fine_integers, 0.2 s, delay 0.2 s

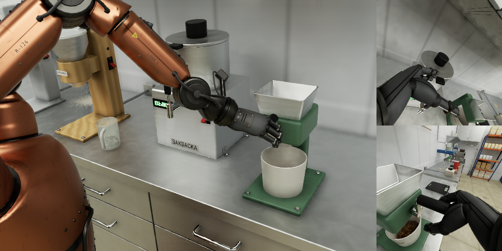R 639 -24 245, 47 47 -74, 70 -72 -1, 54, tips 12 7 104, 18 74 105, 3 72 105, -11 73 102. L 398 345 456, 79 -58 -22, -52 -81 26, 81, tips 13 10 103, 18 -89 104, 3 -89 105, -11 -90 102. Camera 358 -772 658, 12 89 -44, 98 -17 -8
63859,-2424,24509,-25027,-10123,-9550,5364,1236,683,10427,1774,7366,10506,324,7247,10545,-1057,7268,10202,39782,34459,45629,20655,-3782,15092,8060,1260,1026,10333,1775,-8898,10428,335,-8947,10526,-1057,-9014,10208

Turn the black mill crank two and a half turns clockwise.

59602,-6417,25125,-25017,-10120,-9541,5490,1215,602,10371,1775,7327,10515,328,7320,10547,-1055,7394,10176,39774,34469,45639,20656,-3783,15097,8060,1259,1026,10333,1776,-8897,10428,335,-8946,10527,-1058,-9014,10208
